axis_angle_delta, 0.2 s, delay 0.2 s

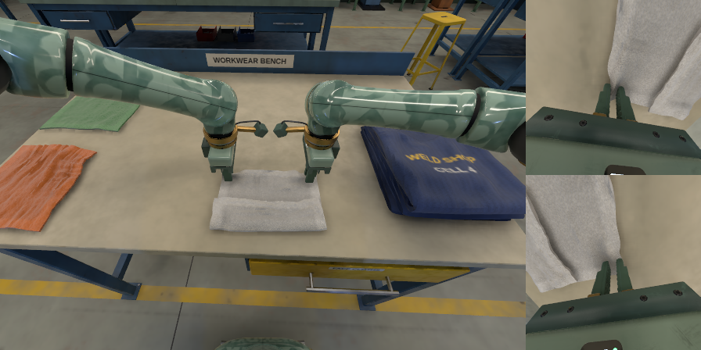R 525 -121 836, 0 0 -100, 100 -1 0, 12. L 529 89 836, 1 2 -100, -100 1 -1, 12. Base. Head 0 52. Camera 186 0 1263, 62 0 -78, 0 -100 0

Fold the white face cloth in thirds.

right position: -0.2 0.0 -0.3; gripper: 0.0
left position: 0.0 0.0 -0.3; rotation: 0.60 0.78 -0.15 0.1; gripper: 0.6
base: 0.0 0.0 0.0
